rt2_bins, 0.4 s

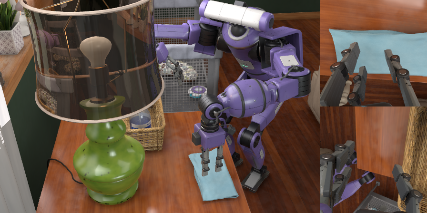R 600 -62 883, -22 40 -89, 49 -75 -45, 80. L 757 247 718, 0 1 -100, -44 -90 -1, 44. Camera 1663 843 1652, -63 -57 -54, -66 75 -2

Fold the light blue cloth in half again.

0 128 128 128 128 128 128 95 67 92 134 141 119 98 167
